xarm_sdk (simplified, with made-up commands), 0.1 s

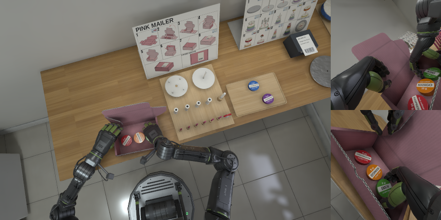R 490 -66 17, 0 1 -100, 92 40 1, 64, tips 13 6 124, 21 84 125, 4 88 125, -12 89 122, -27 90 109. L 533 69 118, 50 -45 -74, -55 50 -67, 15, tips 15 -32 124, 21 -62 125, 4 -62 125, -12 -62 122, -27 -64 109. Base. Camera 376 -121 1050, 22 -4 -97, -21 -98 0
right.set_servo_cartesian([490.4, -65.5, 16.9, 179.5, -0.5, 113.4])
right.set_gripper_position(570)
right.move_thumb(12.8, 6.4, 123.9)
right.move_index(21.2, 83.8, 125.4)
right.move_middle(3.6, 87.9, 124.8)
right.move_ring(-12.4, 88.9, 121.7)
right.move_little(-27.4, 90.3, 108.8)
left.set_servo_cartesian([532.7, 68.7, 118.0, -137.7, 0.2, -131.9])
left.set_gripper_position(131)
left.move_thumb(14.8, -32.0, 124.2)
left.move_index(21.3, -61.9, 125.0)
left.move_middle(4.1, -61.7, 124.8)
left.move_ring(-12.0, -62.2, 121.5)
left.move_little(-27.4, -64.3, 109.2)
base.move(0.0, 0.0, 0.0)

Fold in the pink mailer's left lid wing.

right.set_servo_cartesian([489.5, -66.0, 5.6, 179.6, -0.5, 113.2])
right.set_gripper_position(557)
right.move_thumb(14.8, 8.4, 123.9)
right.move_index(21.3, 86.6, 125.4)
right.move_middle(3.7, 86.8, 124.9)
right.move_ring(-12.3, 89.1, 121.7)
right.move_little(-27.4, 90.3, 109.0)
left.set_servo_cartesian([550.0, 54.8, 118.3, -137.7, 0.2, -123.0])
left.set_gripper_position(145)
left.move_thumb(14.6, -31.9, 124.6)
left.move_index(21.4, -61.9, 124.9)
left.move_middle(4.1, -64.0, 125.4)
left.move_ring(-13.0, -62.2, 121.5)
left.move_little(-27.1, -64.7, 109.2)
base.move(0.1, 0.2, 0.0)
